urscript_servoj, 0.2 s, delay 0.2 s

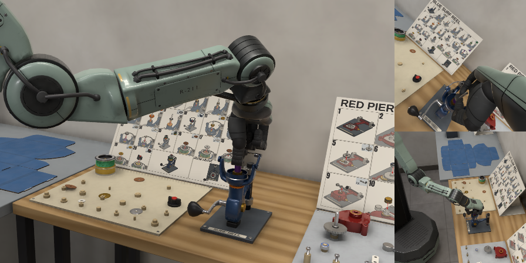R joints -4 30 74 31 -82 -52, 704 156 147, 0 2 -100, 53 85 2, 8, tips 23 37 128, 24 74 132, 8 53 78, -13 51 69. Torso joints 730. Base. Camera 360 -660 440, 28 93 -25, 96 -28 5
servoj([-0.0636, 0.5290, 1.2915, 0.5369, -1.4273, -0.9154])
rq_move(238)
set_thumb([0.023, 0.037, 0.128])
set_index([0.024, 0.074, 0.132])
set_middle([0.008, 0.053, 0.078])
set_ring([-0.013, 0.051, 0.069])
set_torso([0.730])
set_base([0.000, 0.000, 0.0000])

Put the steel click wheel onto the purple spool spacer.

servoj([-0.0647, 0.5287, 1.2917, 0.5360, -1.4269, -0.9144])
rq_move(235)
set_thumb([0.023, 0.036, 0.128])
set_index([0.024, 0.075, 0.132])
set_middle([0.008, 0.053, 0.079])
set_base([0.000, 0.000, -0.0003])
